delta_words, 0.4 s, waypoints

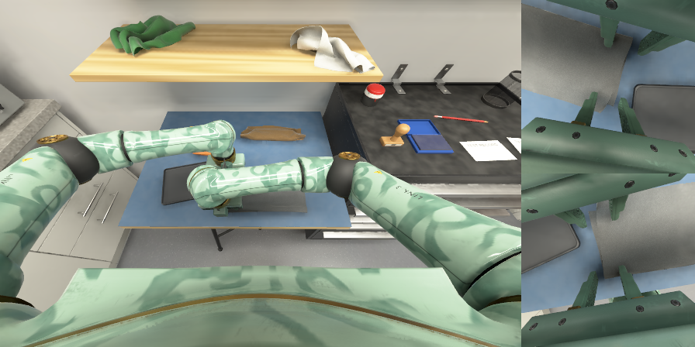R -104 535 206, 3 99 15, 100 -4 3, 38. L -102 536 301, 3 100 -7, -100 3 -3, 38. Base. Head 0 58. Camera 1381, 0 85 53, 100 0 0

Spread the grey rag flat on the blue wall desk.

R down 9 tipaway 0 L down 10 away 1 tipaway 0 B500500500
